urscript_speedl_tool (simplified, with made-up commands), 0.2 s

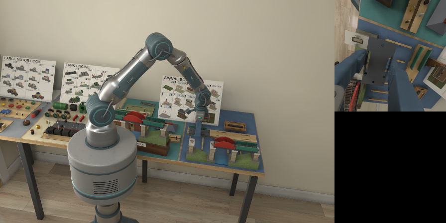R 228 962 1416, 2 100 8, 14 -9 99, 57. Base. Camera 1102, 3 52 86, 100 -5 0

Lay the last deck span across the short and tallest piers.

speedl(in_tool([-0.056, -0.169, -0.049, 0.02, -0.02, 0.06]), a=5)
rq_move(122)
set_base([0.000, 0.000, 0.00])
